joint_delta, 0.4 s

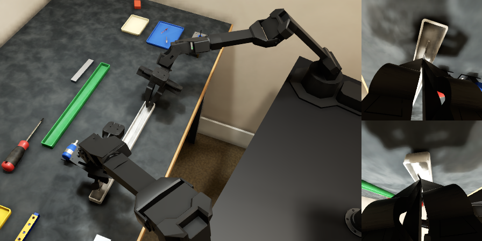R joints 39 51 49 30 55 -77, 517 11 39, 9 60 -79, -95 -17 -24, 1. L joints 19 20 97 8 60 -65, 466 301 37, 2 -14 -99, 98 18 0, 2. Camera 110 653 924, 25 -57 -78, -86 -50 9

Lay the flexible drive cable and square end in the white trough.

R500513506509486493499 L496514507498481496498
